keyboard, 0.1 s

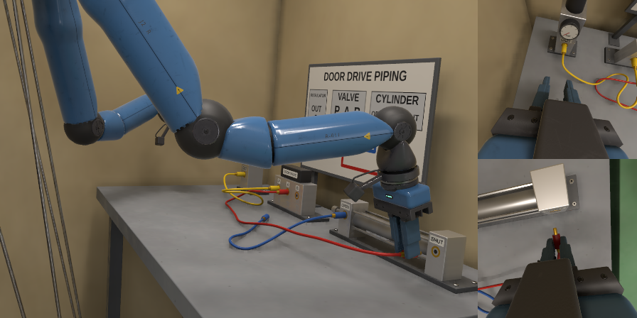R 320 253 880, 25 96 11, 41 0 -91, 14. L -100 193 1616, 62 73 29, 41 1 -91, 30. Base. Camera 321, 1 13 99, 100 -7 0

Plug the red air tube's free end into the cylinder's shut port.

R> d4 r1 x14
